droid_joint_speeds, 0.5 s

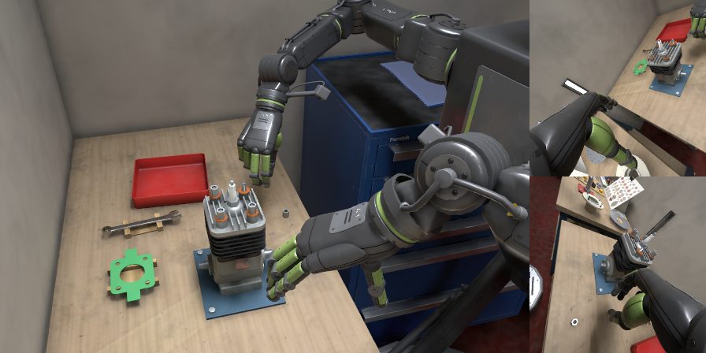R joints 98 96 -111 124 98 -42 -26, 355 -322 130, 3 3 -100, 68 73 4, 24, tips 15 27 125, 24 66 125, 6 66 125, -10 41 64, -22 39 58. L joints 101 50 -87 118 83 -65 33, 453 111 276, 0 0 -100, -78 62 0, 96, tips 15 12 123, 21 -106 124, 4 -106 125, -13 -107 122, -28 -104 102. Torso joints 431. Base. Camera 667 438 706, -31 -76 -57, -93 38 0

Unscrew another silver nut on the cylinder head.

[0.15, -0.29, 0.40, 0.30, -1.12, -0.69, 2.42, 0.76, 0.000, 0.000, 0.000, 0.000, 0.000, 0.000, 0.000, 0.000, 0.000, 0.000, 0.000, 0.004, 0.001, 0.000, 0.003, 0.00, 0.00, 0.00, 0.00, 0.00, 0.00, 0.00, 0.00, 0.000, 0.000, 0.000, 0.000, 0.000, 0.000, 0.000, 0.000, 0.000, 0.000, 0.000, 0.000, 0.000, 0.000, 0.000, 0.000, 0.000, 0.000, 0.000]
